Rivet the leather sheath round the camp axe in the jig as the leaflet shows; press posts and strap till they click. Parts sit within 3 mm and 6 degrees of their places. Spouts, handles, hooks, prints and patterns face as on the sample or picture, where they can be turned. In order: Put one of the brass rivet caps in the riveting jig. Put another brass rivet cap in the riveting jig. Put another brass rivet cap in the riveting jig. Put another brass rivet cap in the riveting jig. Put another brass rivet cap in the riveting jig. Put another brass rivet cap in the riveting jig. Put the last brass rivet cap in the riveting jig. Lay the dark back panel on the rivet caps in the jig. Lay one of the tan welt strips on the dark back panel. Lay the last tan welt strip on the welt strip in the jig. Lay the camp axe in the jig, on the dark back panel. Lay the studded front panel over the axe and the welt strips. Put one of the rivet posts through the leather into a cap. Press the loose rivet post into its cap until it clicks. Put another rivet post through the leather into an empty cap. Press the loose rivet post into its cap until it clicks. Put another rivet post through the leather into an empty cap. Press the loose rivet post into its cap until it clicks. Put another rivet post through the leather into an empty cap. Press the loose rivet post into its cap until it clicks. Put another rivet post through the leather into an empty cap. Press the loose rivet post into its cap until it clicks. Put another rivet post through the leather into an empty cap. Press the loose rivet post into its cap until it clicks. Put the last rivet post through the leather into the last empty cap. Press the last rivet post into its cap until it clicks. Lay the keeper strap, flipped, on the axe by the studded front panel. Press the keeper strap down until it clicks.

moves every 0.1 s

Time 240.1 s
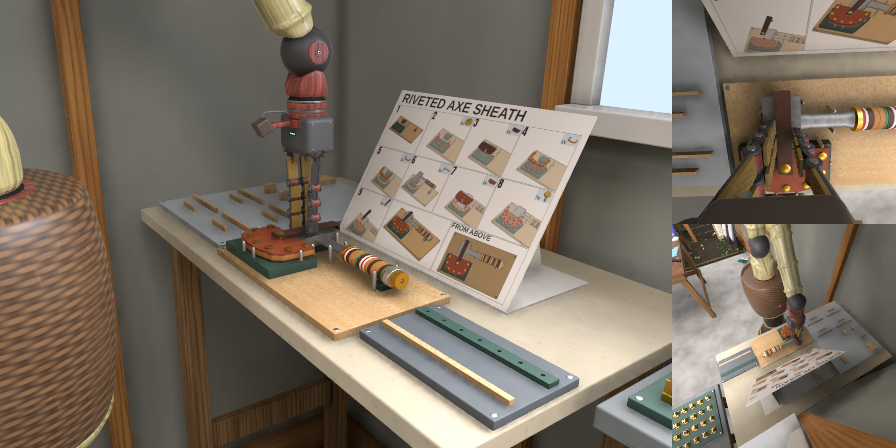C518 R490579494500600500556500417021e434428460

hold
hold
hold
hold
hold
R499493499
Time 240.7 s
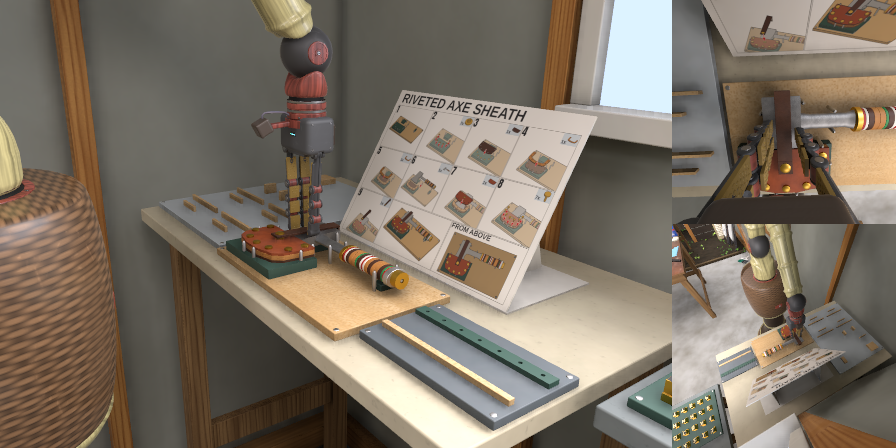C518 R490579493500600500556500417030e434428460

R497489497
R491490493
R484495489
R479498486e489498494
R478499486499500500500
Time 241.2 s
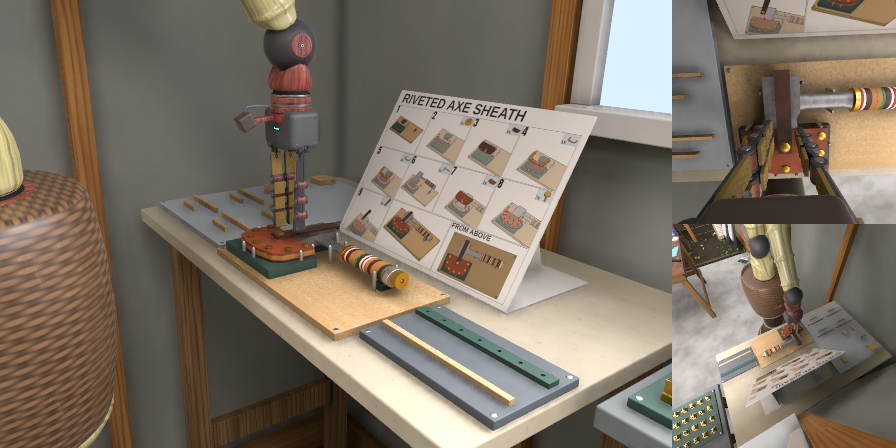C518 R483576489500600500556500417030e429424457

R482500488
R489499493500500501470
R494499496500500501500
R498498498
hold
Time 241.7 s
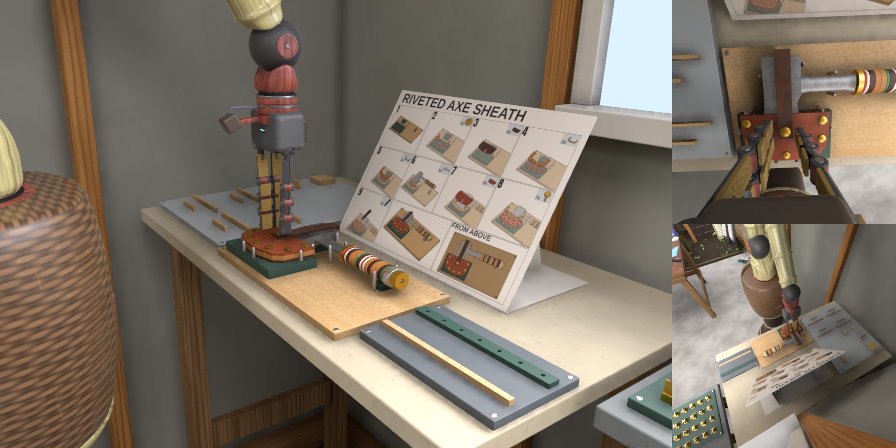C518 R478576486499600499556500417029e426423455

hold
hold
hold
hold
hold
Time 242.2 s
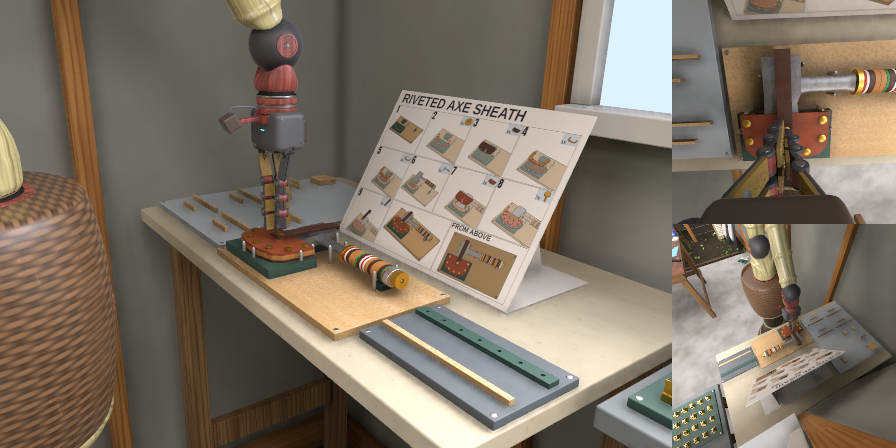C518 R478576486499600499556500417000e425423455

hold
R500502499
R500506499
R499509499
R499510499
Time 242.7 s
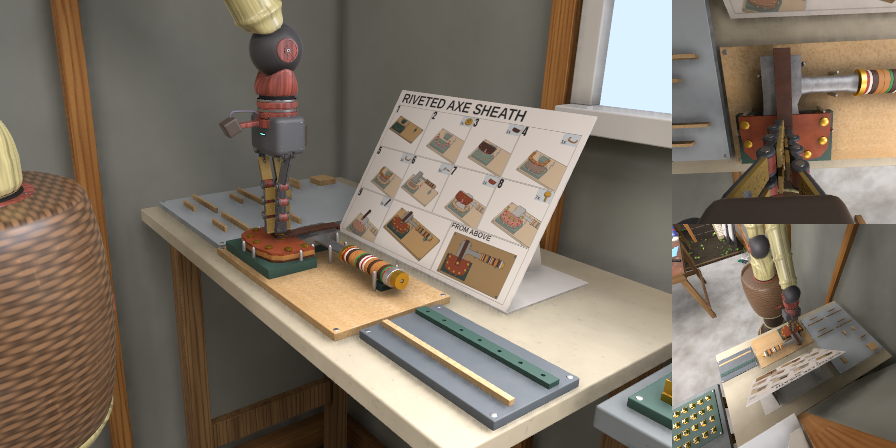C518 R478578486500600500556500417000e427424455

R499514499
R499517499
hold
R499517499
hold
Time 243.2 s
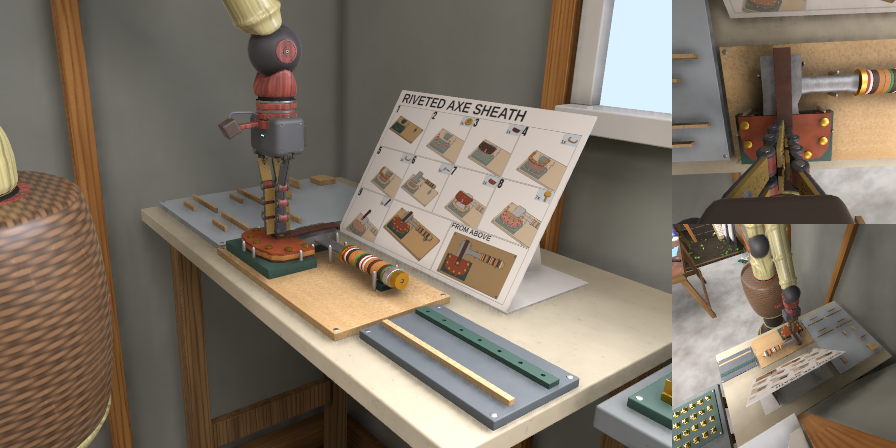C518 R478578486500600500556500417000e428425456

hold
R499510499
R499500499
R500483499
R500464499500500500540
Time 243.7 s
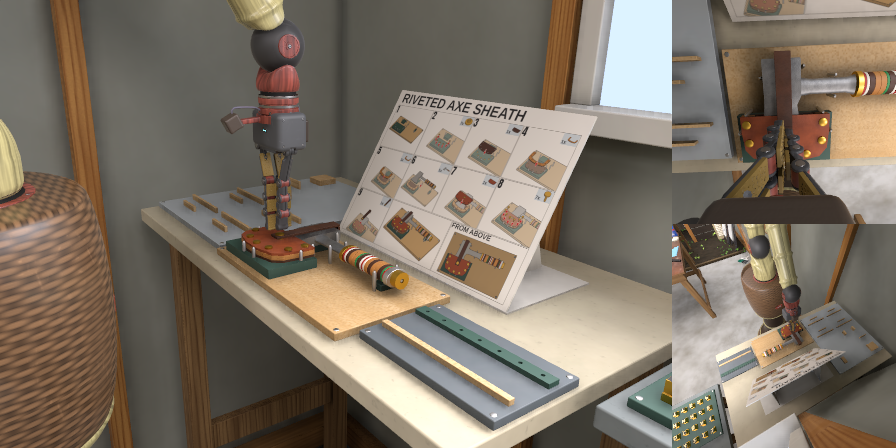C518 R479576487499600499556500417000e426423455

R498451497500500500540
R497452497500500500540
R499463499500500500540
R500476500500500501540
R501489500500500501540
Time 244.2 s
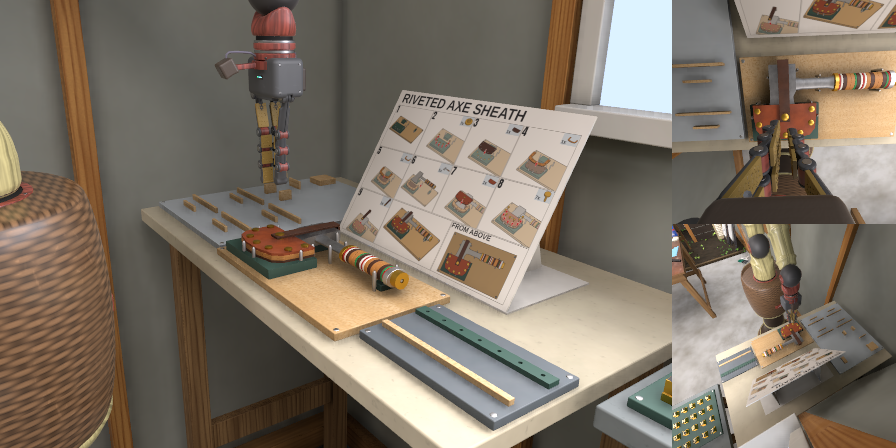C518 R478556486500600500556500417010e415413448

R500496499500500501540
R499499498499500500540
R499498498500500500540
R499498499500500500534
hold
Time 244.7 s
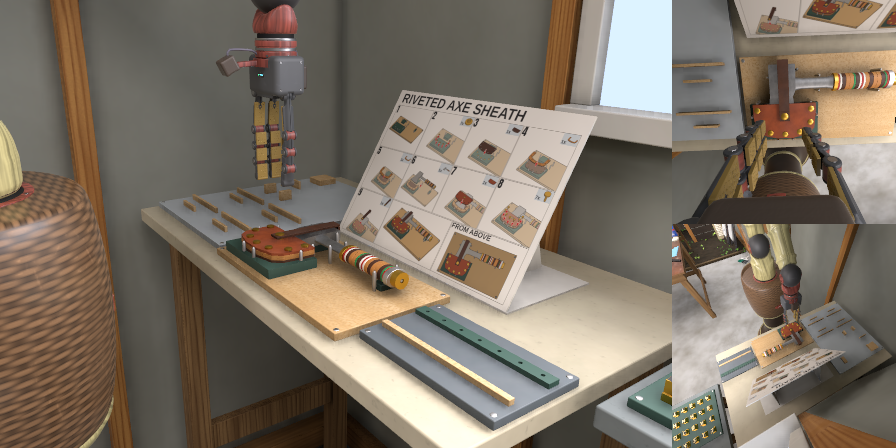C518 R478555486499600499556500417055e415413448

hold
hold
hold
hold
hold
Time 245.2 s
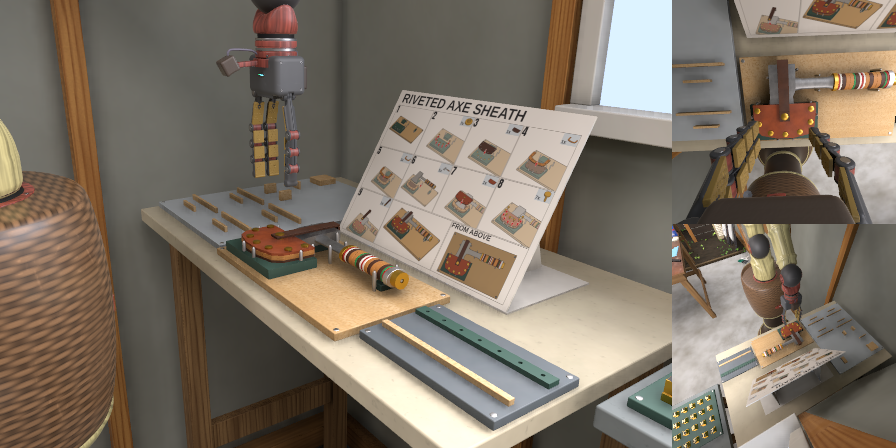C518 R478555486499600499556500417070e415413448

hold
hold
hold
hold
hold
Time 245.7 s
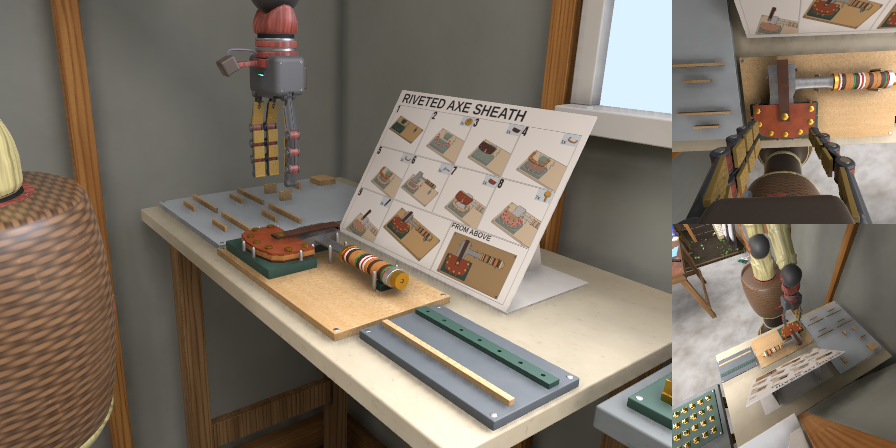C518 R478555486499600499556500417070e415413448

done
